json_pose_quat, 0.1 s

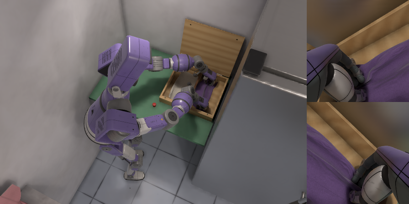R 518 140 23, -1 0 -100, 97 -23 -1, 15, tips 16 32 123, 23 62 125, 6 62 124, -10 41 62. L 597 323 23, 0 0 -100, -95 31 0, 13, tips 15 -31 123, 23 -58 125, 6 -59 125, -10 -41 60. Base. Camera 187 -711 1687, 1 48 -88, 100 -5 -2
{"right": {"position": [0.518, 0.140, 0.023], "rotation": [0.003, -0.783, -0.622, 0.002], "gripper": 0.015, "thumb": [0.016, 0.032, 0.123], "index": [0.023, 0.062, 0.125], "middle": [0.006, 0.062, 0.124], "ring": [-0.010, 0.041, 0.062]}, "left": {"position": [0.597, 0.323, 0.023], "rotation": [0.000, 0.587, -0.809, 0.000], "gripper": 0.013, "thumb": [0.015, -0.031, 0.123], "index": [0.023, -0.058, 0.125], "middle": [0.006, -0.059, 0.125], "ring": [-0.010, -0.041, 0.060]}, "base": [0.000, 0.000, 0.000]}

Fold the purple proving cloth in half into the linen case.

{"right": {"position": [0.517, 0.141, 0.021], "rotation": [0.005, -0.783, -0.622, 0.005], "gripper": 0.012, "thumb": [0.016, 0.035, 0.123], "index": [0.023, 0.060, 0.125], "middle": [0.006, 0.060, 0.124], "ring": [-0.010, 0.040, 0.063]}, "left": {"position": [0.596, 0.322, 0.020], "rotation": [0.002, 0.587, -0.810, -0.004], "gripper": 0.007, "thumb": [0.015, -0.036, 0.122], "index": [0.023, -0.055, 0.124], "middle": [0.006, -0.055, 0.124], "ring": [-0.010, -0.041, 0.062]}}
